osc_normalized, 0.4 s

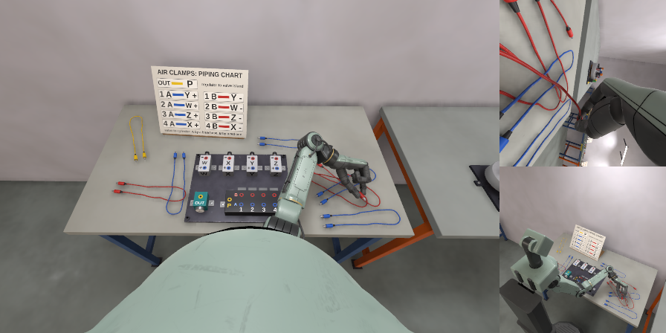R 482 -400 92, -76 -38 -53, 43 -90 2, 0, tips 19 44 149, 21 71 150, 8 54 76, -14 52 68. Base. Head 0 56. Camera 101 0 822, 56 0 -83, 0 -100 0

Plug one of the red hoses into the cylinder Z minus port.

[-0.015, 0.061, 0.125, 0.151, -0.310, -0.096, 1.00, 0.007, 0.034, -0.013, 0.005, -0.031, -0.013, 0.000, 0.000, 0.000, 0.000, 0.000, 0.000, 0.000, 0.000, 0.000, 0.000, 0.000]
